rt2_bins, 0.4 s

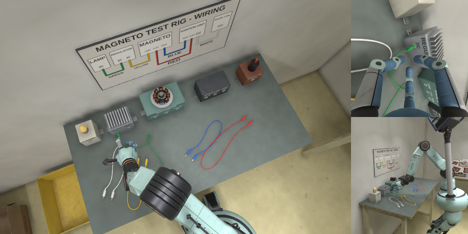R 492 243 899, 78 5 -63, 45 -75 49, 22, tips 0 -19 146, 17 9 147, -16 9 146. Base. Camera 179 115 2003, 29 -13 -95, -38 -93 1

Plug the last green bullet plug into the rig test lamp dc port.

0 119 121 132 104 152 172 214 128 128 128 128 128 128 128 128 128 128 128 128
